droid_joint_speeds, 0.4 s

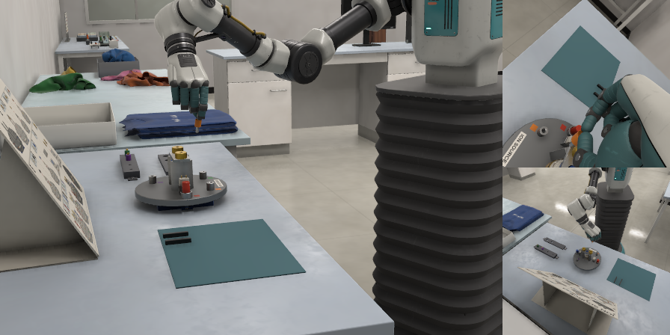R joints 60 10 64 41 -103 -55, 635 -221 170, 0 0 -100, 45 89 0, 0, tips 18 38 107, 19 53 109, 7 45 63, -10 43 56, -22 42 51. Torso joints 327. Base. Camera 1465 806 407, -67 -70 -25, -72 69 -2

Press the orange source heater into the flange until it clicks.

[-0.05, -0.12, -0.26, -0.07, 0.18, -0.30, 1.00, 0.000, 0.000, 0.000, 0.000, 0.000, 0.000, 0.000, 0.000, 0.000, 0.000, 0.000, 0.000, 0.000, 0.000, 0.000, 0.000, 0.000, 0.000, 0.000]
